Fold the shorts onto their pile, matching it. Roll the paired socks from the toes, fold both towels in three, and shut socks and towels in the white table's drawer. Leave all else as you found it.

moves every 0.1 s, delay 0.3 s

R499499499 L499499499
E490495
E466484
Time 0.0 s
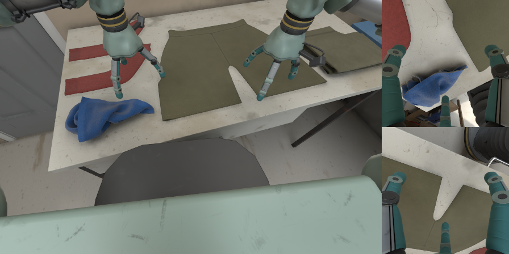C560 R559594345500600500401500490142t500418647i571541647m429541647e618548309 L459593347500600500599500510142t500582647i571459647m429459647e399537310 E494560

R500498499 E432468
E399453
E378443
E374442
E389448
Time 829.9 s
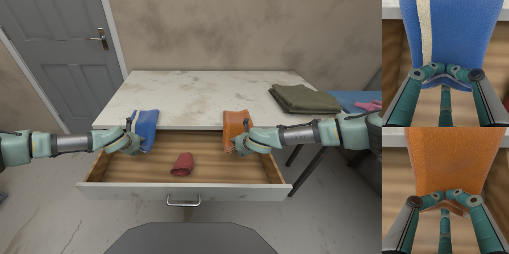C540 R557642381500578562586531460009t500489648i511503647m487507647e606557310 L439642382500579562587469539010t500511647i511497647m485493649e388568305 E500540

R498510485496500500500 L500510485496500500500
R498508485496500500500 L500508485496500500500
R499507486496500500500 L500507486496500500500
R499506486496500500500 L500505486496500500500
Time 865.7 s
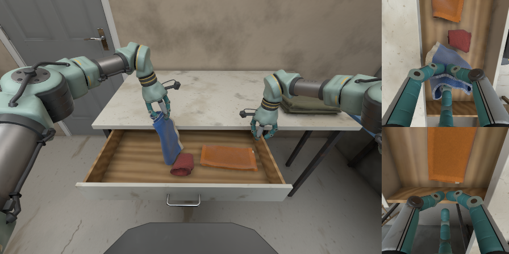C540 R574623378500600500551500586021t500490647i509505647m469518647e598545314 L475602386526597500548487413010t500511647i510495647m484495649e427543323 E500540

L475517494500500496500
L476517494500500496500
L476518494500500497500
L477518494500500497500
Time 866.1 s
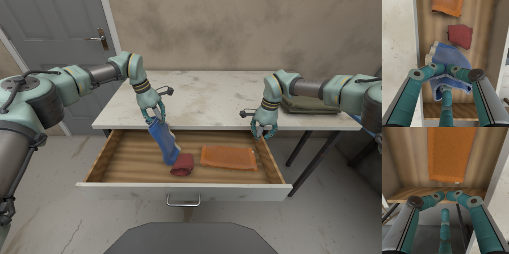C540 R574623378500600500551500586021t500490647i509505647m469518647e598545314 L468609385529596500548485413010t500511647i510495647m484495649e418548322 E500540

L478519494500501497500
L478519494500500496500
L478519494500500496500
L478519494
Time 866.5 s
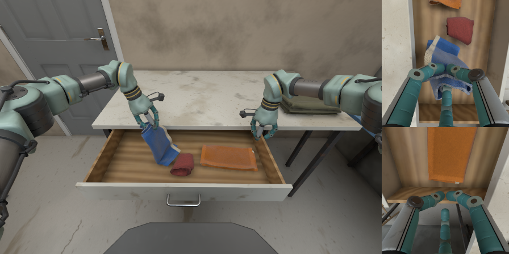C540 R574623378500600500551500586021t500490647i509505647m469518647e598545314 L461614384533594500547483413010t500511647i510495647m484495649e411552320 E500540

L478519493501500497500
L479519493
L479519493500500498500
L479519494500500498500
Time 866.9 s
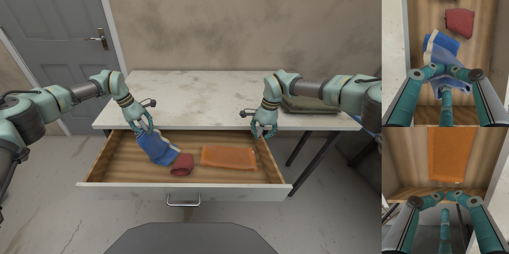C540 R574623378500600500551500586021t500490647i509505647m469518647e598545314 L454621383536593500547481414010t500511647i510495647m484495649e406557317 E500540

L479519494500500498500
L479519494
L479518494500500498500
L480518495
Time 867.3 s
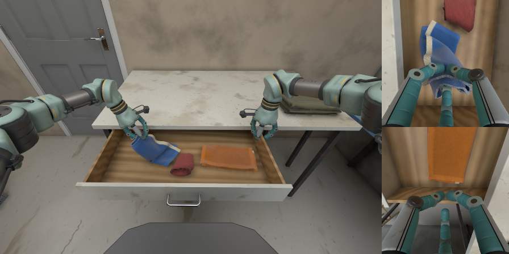C540 R574623378500600500551500586021t500490647i509505647m469518647e598545314 L448627381538592500546481413011t500511647i510495647m484495649e401561315 E500540

L480517495
L481517495
L481516495
L481516495500500501500
